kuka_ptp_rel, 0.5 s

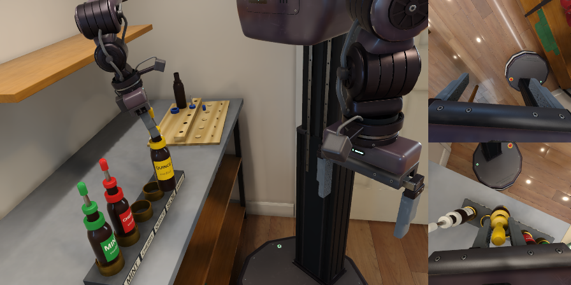R joints 87 42 -100 102 -81 9 -8, 408 -155 277, -23 9 -97, 38 93 0, 29. L joints -27 97 13 125 -74 -3 127, 337 365 296, 0 0 -100, 0 -100 0, 110. Torso joints 930. Base. Camera 705 550 637, -49 -72 -49, -79 61 -11

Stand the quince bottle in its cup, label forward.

R: PTP_REL {A1 13.51, A2 -18.35, A3 -23.81, A4 -18.53, A5 9.26, A6 13.75, A7 -38.28}
R: GRIP(0.0)
L: PTP_REL {A1 -0.77, A2 0.48, A3 -0.08, A4 0.04, A5 0.94, A6 -0.23, A7 0.19}
SET_torso({t1 3.2})
